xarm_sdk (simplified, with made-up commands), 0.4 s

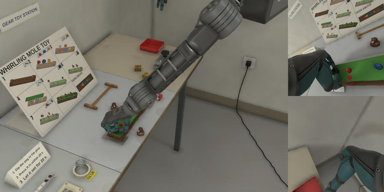R 560 24 200, -1 32 -95, 74 -64 -23, 72, tips 15 -12 123, 16 105 124, 6 44 75, -10 40 66. L 151 792 24, 1 0 -100, -77 -63 -1, 10, tips 18 -29 107, 18 -64 108, 6 -43 66, -10 -41 58. Base. Camera -514 1403 862, 52 -61 -59, -75 -66 1
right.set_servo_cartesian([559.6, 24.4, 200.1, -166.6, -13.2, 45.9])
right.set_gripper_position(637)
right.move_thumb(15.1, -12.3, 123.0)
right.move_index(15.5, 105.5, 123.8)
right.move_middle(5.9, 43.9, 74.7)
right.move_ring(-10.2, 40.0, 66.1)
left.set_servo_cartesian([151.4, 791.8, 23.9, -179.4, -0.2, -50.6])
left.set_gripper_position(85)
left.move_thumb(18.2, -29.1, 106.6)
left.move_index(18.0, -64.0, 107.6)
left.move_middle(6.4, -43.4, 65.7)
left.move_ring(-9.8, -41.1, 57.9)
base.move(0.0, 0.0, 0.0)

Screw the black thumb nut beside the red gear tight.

right.set_servo_cartesian([560.3, 25.3, 200.3, -166.6, -13.2, 45.9])
right.move_thumb(14.9, -12.0, 123.1)
right.move_index(15.7, 105.6, 124.2)
right.move_middle(5.9, 43.9, 74.6)
right.move_ring(-10.2, 40.2, 66.5)
left.set_servo_cartesian([151.6, 793.6, 24.3, -179.7, 0.3, -84.1])
left.set_gripper_position(72)
left.move_thumb(17.2, -30.0, 105.8)
left.move_index(17.6, -63.0, 106.4)
left.move_middle(6.4, -44.6, 64.9)
left.move_ring(-9.8, -43.3, 57.1)
base.move(0.1, 0.0, 0.0)
